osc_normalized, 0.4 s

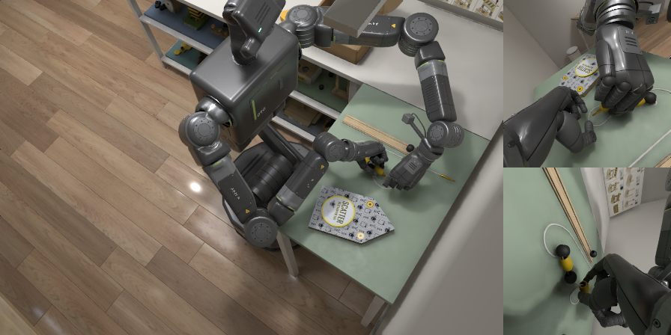R 428 92 38, 61 -3 -79, 6 100 1, 8, tips 15 29 124, 16 62 126, 7 44 68, -10 41 60, -22 40 54. L 482 95 39, -21 2 -98, 8 100 0, 8, tips 18 -31 106, 18 -64 108, 6 -43 74, -10 -40 66, -21 -39 59. Base. Camera 674 -471 1283, -40 23 -89, 73 66 -16

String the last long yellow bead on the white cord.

[0.001, -0.001, 0.002, 0.000, 0.000, 0.000, 1.00, 0.000, 0.000, 0.000, 0.000, 0.000, 0.000, 0.000, 0.000, 0.000, 0.000, 0.000, 0.000, 0.000, 0.000, 0.000, -0.030, -0.014, -0.029, -0.001, 0.002, 0.014, 0.84, 0.000, 0.000, 0.000, 0.000, 0.000, 0.000, 0.000, 0.000, 0.000, 0.000, 0.000, 0.000, 0.000, 0.000, 0.000, 0.000, 0.000, 0.000]
